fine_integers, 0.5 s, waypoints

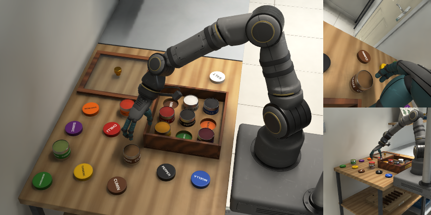R 474 27 917, -1 0 -100, 58 82 -1, 69, tips 13 -2 104, 18 80 105, 4 80 105. Base. Camera 233 846 1887, 14 -68 -72, -98 -20 -1
47424,2667,91670,-9463,-29907,62,6912,1272,-184,10442,1806,7955,10520,370,8022,10540,0,0,0

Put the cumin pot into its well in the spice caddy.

49353,7245,88246,-9490,-29949,-3,6937,1281,-228,10438,1801,7975,10517,383,8020,10540,0,12,4
